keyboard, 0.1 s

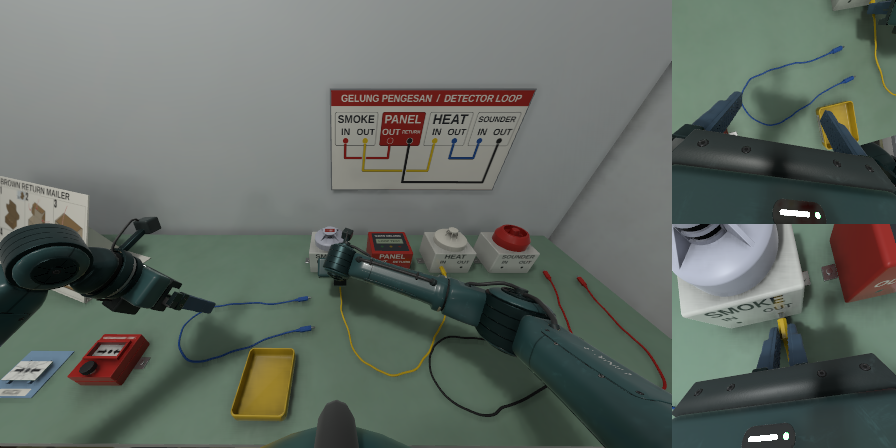R 11 502 466, 1 81 59, 100 -1 -1, 12. L -294 364 279, 20 89 42, 90 0 -43, 110. Base. Head 0 35. Camera 541, 0 57 82, 100 0 0

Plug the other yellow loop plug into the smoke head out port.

R> w3 x12
